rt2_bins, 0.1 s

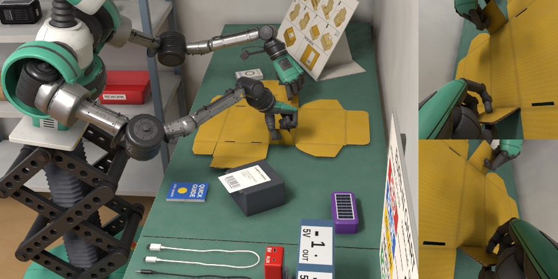R 656 4 36, 20 -20 -96, 56 82 -5, 1, tips 17 32 107, 19 53 107, 6 44 64, -10 41 57, -21 41 52. L 674 261 33, 20 15 -97, -44 89 5, 0, tips 18 -34 107, 23 -52 107, 6 -45 64, -10 -42 57, -21 -41 52. Base. Camera 708 -1508 982, -15 84 -53, 99 13 -8

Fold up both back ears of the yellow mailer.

0 127 127 127 128 128 127 255 128 128 128 128 128 128 128 128 128 127 129 127 128 128 128 129 126 127 128 128 126 255 128 128 128 128 128 128 128 128 128 128 128 128 128 128 128 128 128 128
